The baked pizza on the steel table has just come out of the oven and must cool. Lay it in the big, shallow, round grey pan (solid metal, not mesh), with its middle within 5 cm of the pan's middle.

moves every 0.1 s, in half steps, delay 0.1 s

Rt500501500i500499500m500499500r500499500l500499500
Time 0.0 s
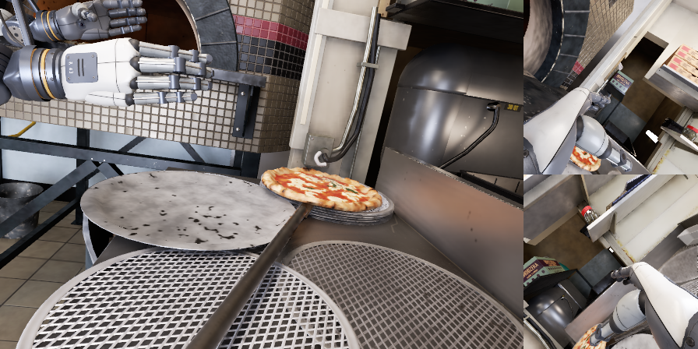C515 R475501374571503570568473432096t515488623i521606624m504606625r487607622l472604602e412461316 L425477444584494446453541422096t515512623i521394624m504394625r487393622l472396602e311479434

R505500504496498500500t500512501i500488501m500488500r500488500l500491505 L499496497
R512500512489494499500t500511501i500487501l500492504 L499492493
R519502520483492498500i500494501m500488500r500489500 L500486487
R524502527477490498500t500505500i500496500m500495500l501496502 L500480482
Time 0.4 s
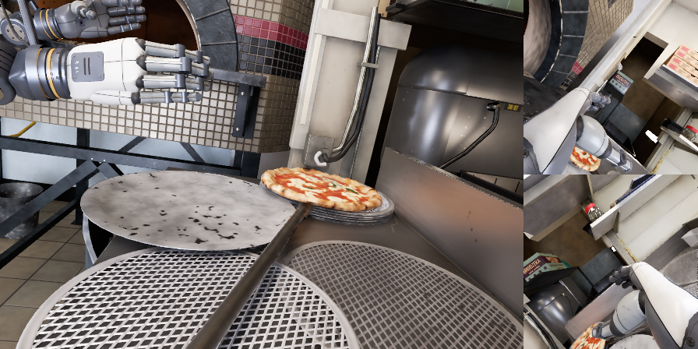C515 R476501375569507572570469435081t515498624i521594625m504596625r487596622l472596607e413461316 L425476443584494446453541422096t515512623i521394624m504394625r487393622l472396602e311478434

R529502532473486496500t500505501m500499500r500497500 L499474479
R532502535470484497500t500512501i500493500m500499500 L500472478
R534502536469486496500t500504500i500501500 L501472476
R534502536469486496500t500498500i500501500 L499470475
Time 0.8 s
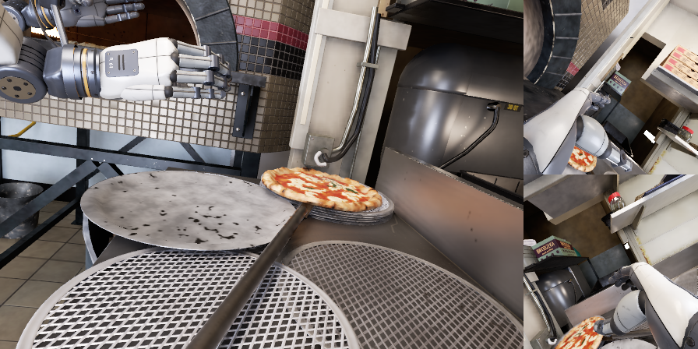C515 R483502383562520576574455450069t515507625i521589626m504592625r488592622l473594607e419461315 L425471438584494446453541422096t515512623i521394624m504394625r487393622l472396602e310478432

R534502536468484498500t500494499 L499470475
R534502536468484498500 L500474478
R534504539468484498500e541490502 L501478480
R533504538470486497500e542490505 L498482486
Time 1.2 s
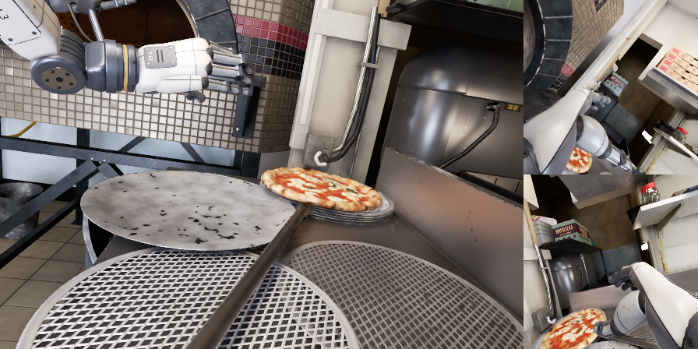C515 R490504391554537575578444471074t515502624i521591626m504592625r488592622l473594607e426459316 L425465433584494446453541422096t515512623i521394624m504394625r487393622l472396602e308477430

R533502538469484496500e539490506 L499486488
R533502538468484498500 L500490491
R534502539468486498500
R534502539469486496500
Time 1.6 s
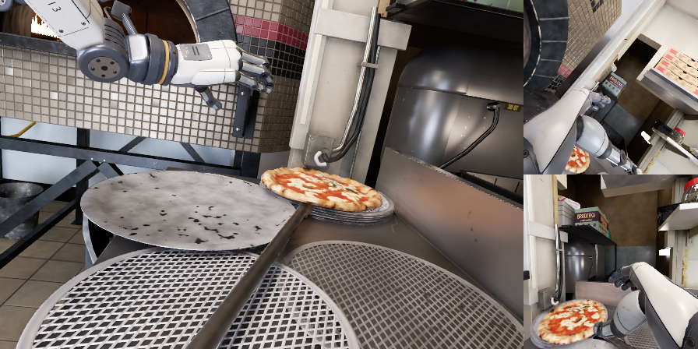C515 R497505400547553571578438494075t515502624i521591626m504592625r488592622l473594607e435457317 L425462430584494446452541422096t515512623i521394624m504394625r487393622l472396602e308477429

R534502541469484496500 L500500500
R533502538470484497500
R534502539469484496500
R534504541468486498500
